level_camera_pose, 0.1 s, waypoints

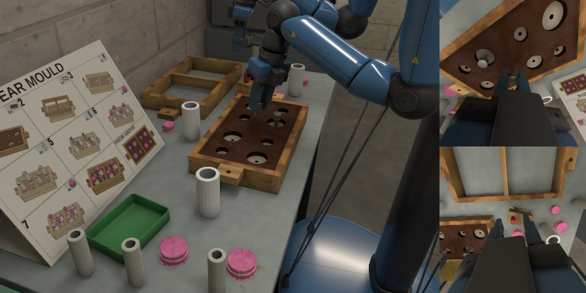R 58 380 1159, -15 99 4, 24 0 97, 44. L 100 435 849, -18 98 4, -86 -13 -49, 21. Base. Camera 555, 0 55 83, 100 0 0
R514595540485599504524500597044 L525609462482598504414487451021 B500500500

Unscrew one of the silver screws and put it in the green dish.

R515595540 L516609452474596505420482442000
